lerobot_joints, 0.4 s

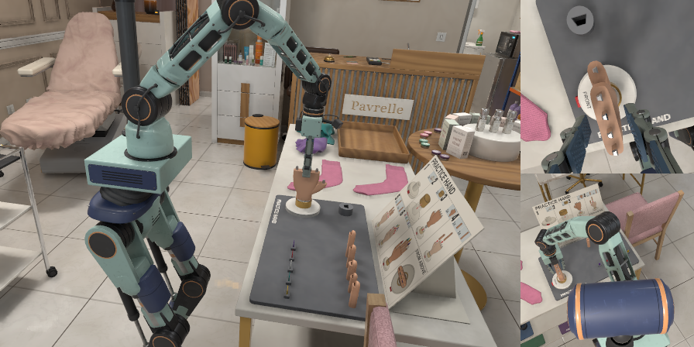R joints 3 38 35 102 -29 48 46, 485 196 170, 0 0 -100, 0 -100 0, 46. Torso joints 400. Base. Camera 497 -1003 693, -13 90 -42, 99 16 5
{"j1.pos": 3.0, "j2.pos": 38.4, "j3.pos": 35.1, "j4.pos": 102.4, "j5.pos": -28.9, "j6.pos": 48.4, "j7.pos": 46.3, "grip.pos": 33, "t1.pos": 400.3, "forward.pos": 0.0, "left.pos": 0.0, "turn_left.pos": 0.0}

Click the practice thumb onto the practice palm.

{"j1.pos": 12.6, "j2.pos": 35.4, "j3.pos": 39.9, "j4.pos": 99.7, "j5.pos": -26.9, "j6.pos": 54.9, "j7.pos": 25.6, "grip.pos": 29, "t1.pos": 400.2, "forward.pos": -0.2, "left.pos": 0.2, "turn_left.pos": 0.0}
